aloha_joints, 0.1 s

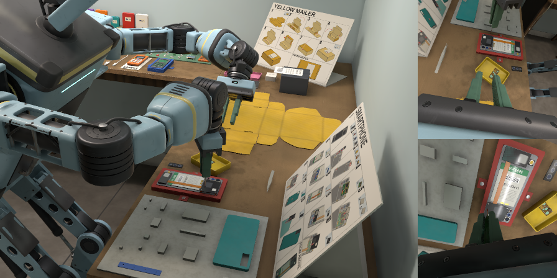R joints 120 17 -87 90 -91 93 45, 520 -34 80, 1 0 -100, -48 88 0, 8. L joints 112 55 -78 97 -57 68 -59, 529 181 126, -4 -72 -70, -100 6 -1, 20. Torso joints 345. Base. Camera 728 -940 676, -19 86 -48, 97 24 4
[1.949, 0.963, -1.355, 1.691, -0.997, 1.187, -1.027, 0.18, 2.098, 0.294, -1.510, 1.574, -1.594, 1.620, 0.784, 0.07, 0.345, 0.000, 0.000, 0.000]

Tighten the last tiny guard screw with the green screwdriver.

[1.949, 0.962, -1.356, 1.691, -0.997, 1.187, -1.027, 0.18, 2.096, 0.304, -1.508, 1.605, -1.593, 1.624, 0.298, 0.00, 0.345, 0.000, 0.000, 0.000]
